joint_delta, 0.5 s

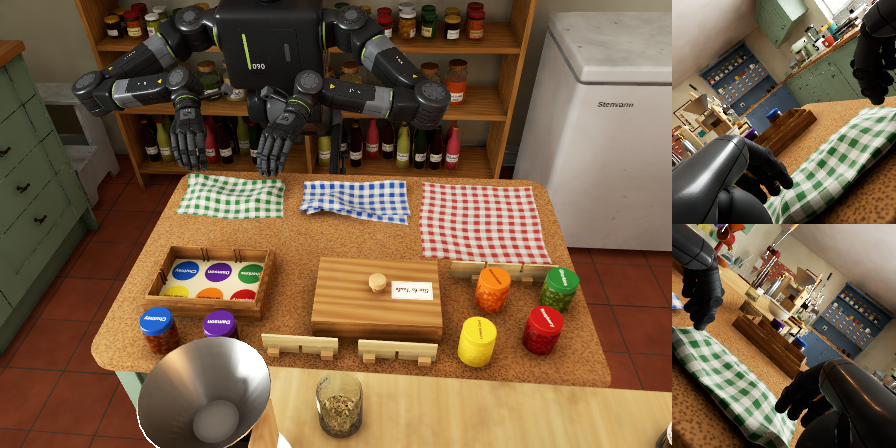R joints 69 50 -66 136 17 -71 66, 495 -104 904, 47 15 -87, 83 27 50, 36, tips 15 22 124, 21 73 125, 4 75 125, -12 74 122, -28 75 109. L joints 74 43 -72 132 15 -75 69, 504 64 902, 47 -16 -87, -82 27 -50, 36, tips 15 -23 124, 21 -73 125, 4 -75 125, -13 -73 122, -27 -76 109. Torso joints 190. Base. Camera 1470 339 1590, -75 -10 -66, -10 99 -3

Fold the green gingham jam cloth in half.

R486487495446482545490499t500499500i500499500m500498500r500499500l500500500 L487491497444485550489499t499501500i500501500m500503500r500500500l500501500 B500500500
